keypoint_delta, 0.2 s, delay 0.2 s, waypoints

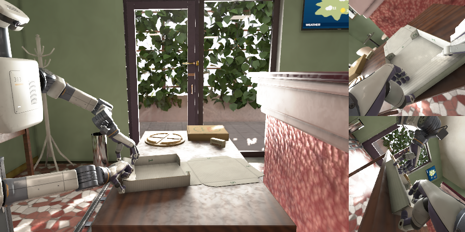R -188 424 875, 50 76 41, 11 -53 84, 28, tips 16 17 107, 16 76 107, 6 44 74, -9 40 66, -21 39 60. L -224 404 1040, -3 100 -1, -99 -3 -14, 39, tips 15 -20 124, 21 -75 125, 4 -74 125, -12 -74 122, -27 -76 109. Base. Camera 1282, 0 18 98, 100 1 0

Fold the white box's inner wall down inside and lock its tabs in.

R529485512465518494465530490t500500500i500499500m500500500r500500500l500500500 L499511501498498502489501501t500500500i500504500m500500501r500500500l500500500
